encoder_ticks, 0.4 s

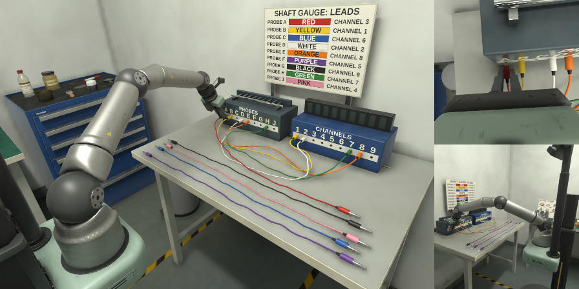R joints -36 61 -33 55 24 43 12, 786 258 63, 49 0 -87, 0 -100 0, 12. Torso joints 410. Base. Camera -67 -597 557, 60 64 -47, 70 -71 -7
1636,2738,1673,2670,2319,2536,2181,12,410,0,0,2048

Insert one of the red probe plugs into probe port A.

1659,2770,1676,2604,2320,2554,2188,0,410,0,0,2048
